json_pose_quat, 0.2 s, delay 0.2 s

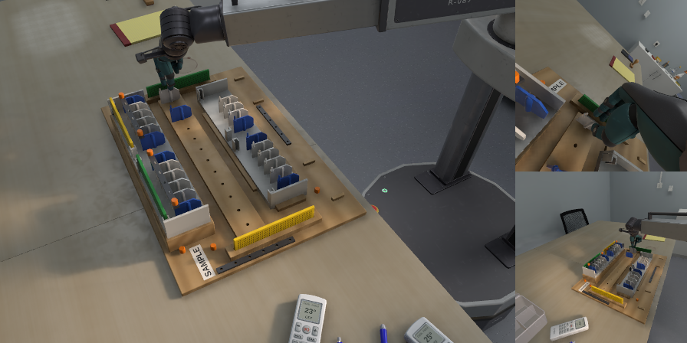R 770 -420 86, -1 1 -100, 1 -100 -1, 11, tips 15 35 122, 24 60 122, 7 61 123, -8 32 78, -18 32 70. Base. Camera 1000 549 774, -31 -62 -73, -89 46 -1
{"arm": {"position": [0.770, -0.420, 0.086], "rotation": [0.004, -1.000, -0.004, 0.005], "gripper": 0.011, "thumb": [0.015, 0.035, 0.122], "index": [0.024, 0.060, 0.122], "middle": [0.007, 0.061, 0.123], "ring": [-0.008, 0.032, 0.078], "little": [-0.018, 0.032, 0.070]}, "base": [0.000, 0.000, 0.000]}

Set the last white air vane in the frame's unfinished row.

{"arm": {"position": [0.771, -0.422, 0.064], "rotation": [0.002, -1.000, 0.001, 0.001], "middle": [0.007, 0.060, 0.123], "ring": [-0.009, 0.031, 0.078], "little": [-0.018, 0.033, 0.070]}}
